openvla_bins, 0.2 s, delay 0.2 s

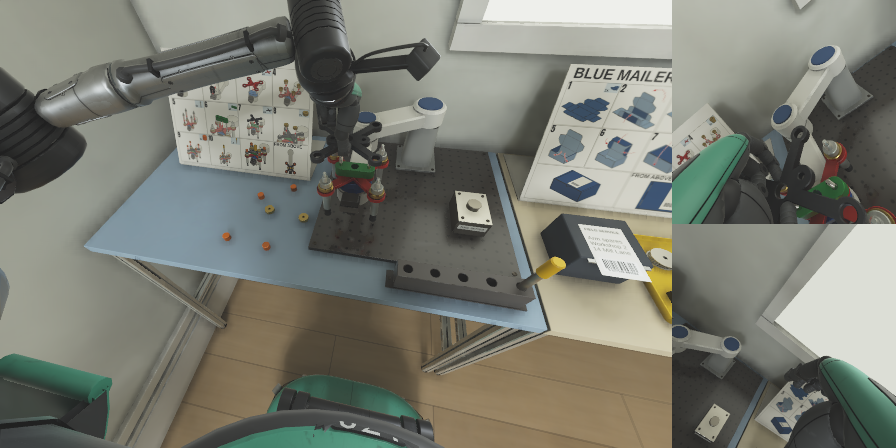R 289 -245 154, 3 60 80, 19 -79 59, 96, tips 15 -12 123, 21 106 124, 4 106 125, -13 107 122, -28 104 102. L 19 -142 447, 2 60 80, -15 79 -59, 13, tips 17 -27 107, 17 -65 108, 6 -45 63, -10 -43 56, -22 -42 51. Base. Head 11 45. Camera 481, -3 -60 -80

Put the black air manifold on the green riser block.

128 128 128 128 128 128 255 128 128 128 128 128 128 128 128 128 128 128 128 128 128 128 128 129 128 128 128 128 0 128 128 128 128 128 128 128 128 128 128 128 128 128 128 128 128 128 128 128 128
